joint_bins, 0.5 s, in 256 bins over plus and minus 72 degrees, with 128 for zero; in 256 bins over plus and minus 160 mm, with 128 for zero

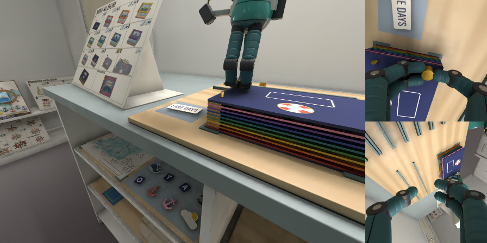R joints 128 94 -86 73 -39 98 56, 517 -361 1016, -6 59 -80, -73 52 44, 27, tips 0 -23 145, 12 22 146, -12 21 146. L joints 142 39 -104 97 -67 67 63, 474 -18 839, 0 0 -100, 96 -27 0, 11, tips 0 18 129, 12 -9 131, -12 -10 131. Torso joints 344. Base. Head 13 25. Camera 180 21 897, 88 21 -42, 23 -97 0

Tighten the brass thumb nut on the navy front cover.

128 128 128 128 128 128 128 54 128 128 128 128 128 128 128 128 128 119 130 140 128 120 137 29 0 128 128 128 128 128 128 128 128 128 128 128 128 128 128 128
